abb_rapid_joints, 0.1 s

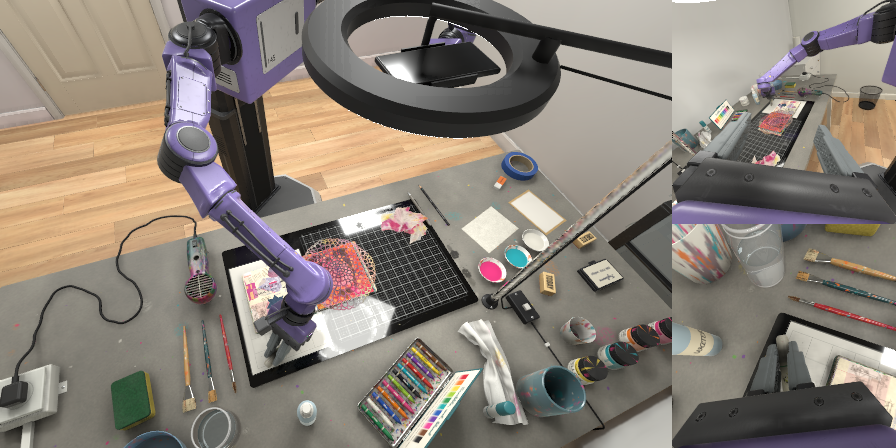R joints 83 56 65 56 44 84 86, 537 -632 47, -7 -57 -82, -99 13 0, 15. L joints 125 42 43 95 41 -69 69, 509 57 347, -14 -96 -24, -90 22 -37, 88. Torso joints 742. Camera 704 -737 821, -25 51 -83, 86 51 6
T_ROB_R: MoveAbsJ [83.2,55.9,65.4,55.8,43.6,83.7,85.8], vmax, fine, tool0;
T_ROB_R: g_MoveTo 15.5;
T_ROB_L: MoveAbsJ [125.0,42.0,42.7,94.5,41.4,-69.1,68.9], vmax, fine, tool0;
T_ROB_L: g_MoveTo 88.0;
Set_torso [741.8];

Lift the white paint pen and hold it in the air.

T_ROB_R: MoveAbsJ [90.2,61.5,64.5,67.6,40.0,87.0,85.7], vmax, fine, tool0;
T_ROB_R: g_MoveTo 0.1;
T_ROB_L: MoveAbsJ [124.0,41.0,42.0,98.2,43.7,-59.6,69.2], vmax, fine, tool0;
T_ROB_L: g_MoveTo 83.4;
